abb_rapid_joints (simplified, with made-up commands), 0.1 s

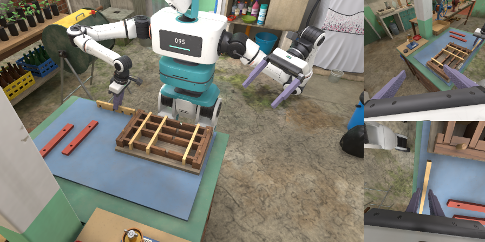R joints 88 53 -99 131 -102 99 -15, 334 -259 918, 2 -28 -96, 100 6 0, 26. L joints -5 63 65 123 -72 104 -8, 344 390 1192, 63 -44 -64, -57 -82 0, 128. Torso joints 391. Base. Camera 1097 391 1701, -68 -27 -68, -38 92 2
T_ROB_R: MoveAbsJ [88.4,52.7,-98.9,131.2,-101.6,98.6,-14.6], v10, fine, tool0;
T_ROB_R: g_MoveTo 26.2;
T_ROB_L: MoveAbsJ [-5.4,63.1,65.3,122.9,-71.6,103.6,-8.1], v10, fine, tool0;
T_ROB_L: g_MoveTo 128.0;
Set_torso [390.6];
Set_base [0.0,0.0,0.0];

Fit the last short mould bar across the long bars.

T_ROB_R: MoveAbsJ [86.6,52.5,-100.1,130.7,-104.1,97.3,-14.5], v100, fine, tool0;
